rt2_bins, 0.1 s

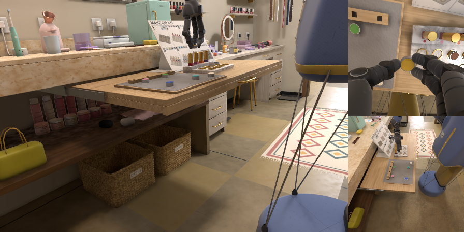R 596 -81 958, 0 -2 -100, -15 -99 2, 19, tips 0 -21 176, 15 20 178, -15 22 178. Base. Camera 164 985 987, 44 -84 -31, -89 -44 -7

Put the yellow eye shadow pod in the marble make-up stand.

0 124 111 128 128 128 128 247 128 128 128 128 128 128 128 128 128 128 128 128
